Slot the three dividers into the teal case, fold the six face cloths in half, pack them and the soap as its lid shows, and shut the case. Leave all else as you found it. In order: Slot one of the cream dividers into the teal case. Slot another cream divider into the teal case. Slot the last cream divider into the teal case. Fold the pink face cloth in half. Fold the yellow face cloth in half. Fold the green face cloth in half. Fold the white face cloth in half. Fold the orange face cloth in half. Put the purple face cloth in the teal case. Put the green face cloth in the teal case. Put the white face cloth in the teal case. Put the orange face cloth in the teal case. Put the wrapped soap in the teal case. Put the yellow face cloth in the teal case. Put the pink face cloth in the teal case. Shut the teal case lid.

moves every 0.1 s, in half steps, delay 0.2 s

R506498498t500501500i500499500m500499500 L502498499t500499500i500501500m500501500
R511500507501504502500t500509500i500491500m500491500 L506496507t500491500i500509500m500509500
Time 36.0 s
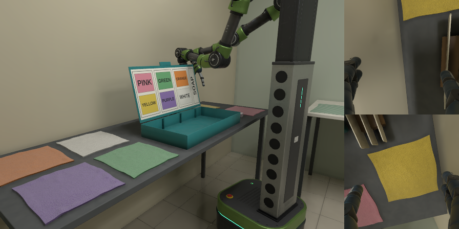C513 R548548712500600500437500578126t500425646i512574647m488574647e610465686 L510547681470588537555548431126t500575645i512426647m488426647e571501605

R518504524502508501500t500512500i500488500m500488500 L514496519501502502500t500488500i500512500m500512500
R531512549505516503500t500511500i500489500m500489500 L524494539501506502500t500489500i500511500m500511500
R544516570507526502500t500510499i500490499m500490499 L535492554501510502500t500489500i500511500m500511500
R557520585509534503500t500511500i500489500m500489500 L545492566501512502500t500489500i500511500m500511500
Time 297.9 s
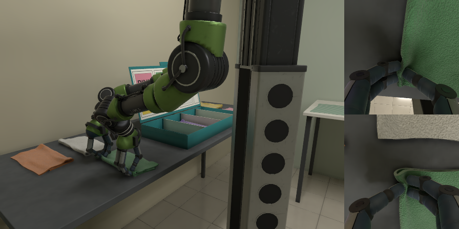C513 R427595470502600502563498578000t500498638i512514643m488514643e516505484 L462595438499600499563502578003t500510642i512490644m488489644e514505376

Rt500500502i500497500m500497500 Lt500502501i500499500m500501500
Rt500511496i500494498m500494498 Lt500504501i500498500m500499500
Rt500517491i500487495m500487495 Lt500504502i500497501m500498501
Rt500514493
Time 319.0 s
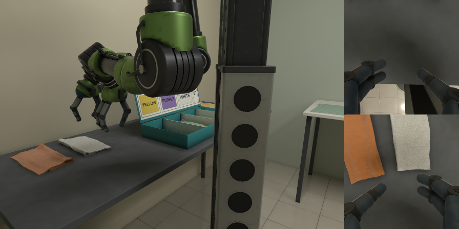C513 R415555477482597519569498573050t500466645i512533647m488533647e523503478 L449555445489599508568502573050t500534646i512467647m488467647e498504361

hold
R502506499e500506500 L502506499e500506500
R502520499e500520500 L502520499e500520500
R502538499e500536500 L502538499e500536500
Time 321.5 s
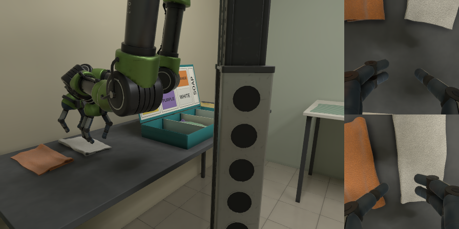C513 R389572496492599509564498577043t500470646i512529646m488530647e486518483 L425572465494600502563502578043t500531645i512471647m488471647e474516388

R417524566493498490500 L422526567497498497500
R428538559493500492500 L428540561497500497500
R439548549494500493500 L440550551
R463556532 L463556530499500498500
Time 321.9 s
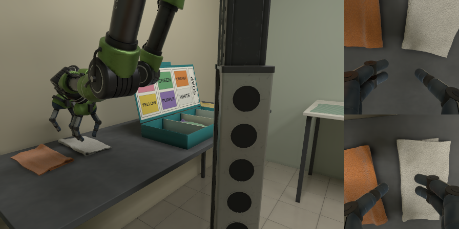C513 R375576508499600503562498578043t500469646i512529646m488530647e465511492 L411576477498600499562502578043t500531645i512470647m488470647e459507403

R484556515 L485558513
R499558502 L498558501
R503554497 L501556498
R503546497 L503548497
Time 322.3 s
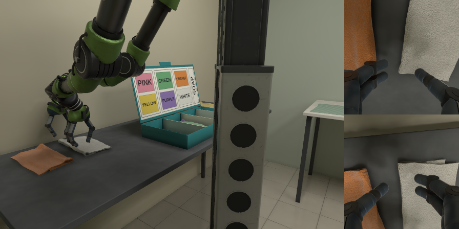C513 R368586514501600501562499579043t500469646i512529646m488530647e456504497 L404586483500600498562502578043t500531645i512470647m488470647e449497412

R501536498 L503536497
R499524498 L503522495
R501514498 L505510494e473456527
L504504493e484472517
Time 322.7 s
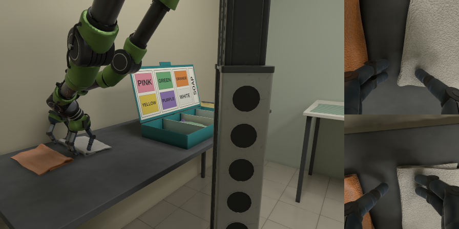C513 R368594514501600501562499579043t500469646i512529646m488530647e452501498 L404594483499600499562502578043t500531645i512470647m488470647e443488419

R504506499500500500500t500501500 L504504493i500501500m500501500
Rt500505499i500498500m500497500 L504504493498500501500t500496500i500504499m500504499
Rt500501499m500498500 Lt500499501i500502500m500502500
Rt500508498i500495499m500494499 Lt500493499i500506499m500506499
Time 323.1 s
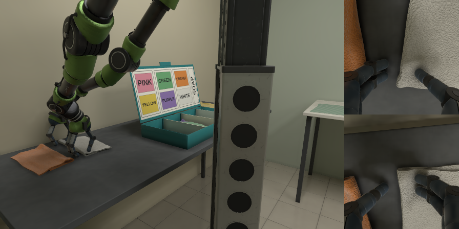C513 R368595514501600501562498578042t500470646i512529646m488530646e451501499 L404595483499600499562501578043t500530645i512471647m488471647e440484421

Rt500501501i500498501m500497501 Lt500501500i500501500m500501500
Rt500506499i500496500m500495500 Lt500490497i500507498m500507498
R501504496t500514496i500488498m500488498 Lt500499500i500501500m500501500
Rt500501500i500500501m500499500 Lt500491499i500506499m500506499
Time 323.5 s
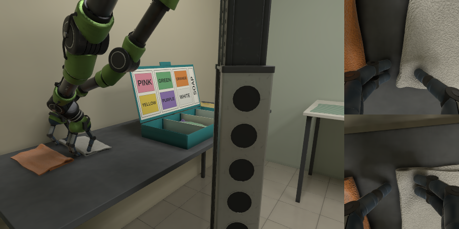C513 R368595514501600502562498578035t500475645i512527646m488528646e451501499 L404595483499600499562501578037t500529645i512475646m488475646e440484421

Rt500504499i500495499m500494499 Lt500501501i500498501m500498501
Rt500492503i500499501m500499501 Lt500489497i500508498m500508498
Rm500498501 Lt500498500i500500501m500500501
Rm500497501 Lt500488497i500508498m500508498
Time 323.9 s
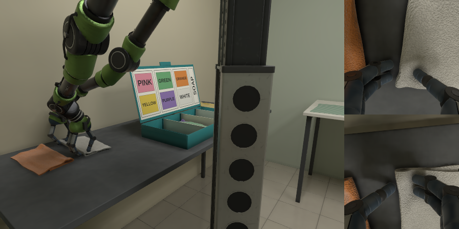C513 R368595514501600502562498578027t500481644i512525646m488526646e451501499 L404595483499600499562501578033t500528645i512478646m488478646e440484421

Ri500498501 Lt500501501i500499501m500499501
Rt500501500i500500501m500499500 Lt500493499i500504499m500504499
Rt500508498i500495499m500495499 Lt500502501i500498501m500498501
Rt500501500i500496500m500496500 Lt500495500i500503500m500503500
